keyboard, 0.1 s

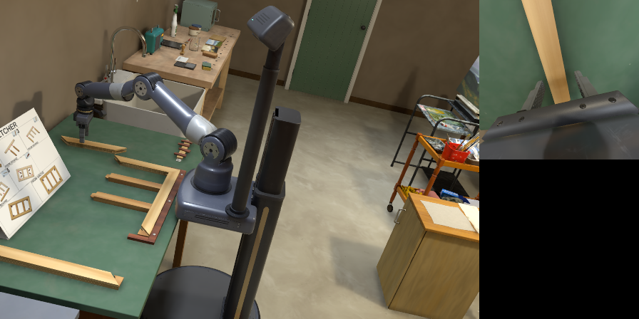R -519 950 1792, 1 100 0, 6 0 -100, 62. Base. Camera 1002, 9 46 88, 98 -20 0

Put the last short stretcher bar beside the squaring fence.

> a2 e1
